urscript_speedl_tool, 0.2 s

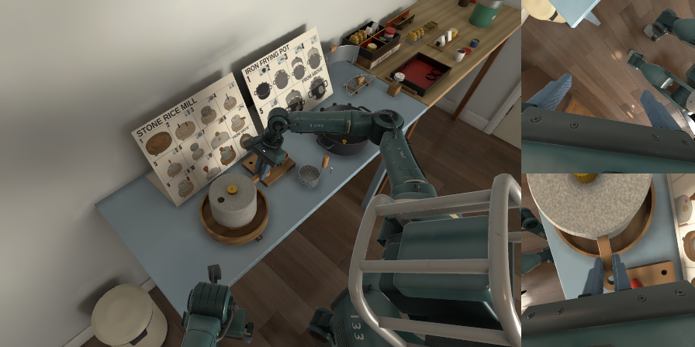R 7 901 677, -25 94 -23, -68 0 73, 15. L -78 800 172, 0 100 -1, 99 0 -14, 110. Base. Camera 1032, 1 80 60, 100 -1 0

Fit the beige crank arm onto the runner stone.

speedl(in_tool([0.005, -0.003, 0.004, 0.00, 0.00, 0.00]), a=5) # right
rq_move(255) # right
speedl(in_tool([0.000, 0.000, 0.000, 0.00, 0.00, 0.00]), a=5) # left
rq_move(0) # left
set_base([0.000, 0.000, 0.00])
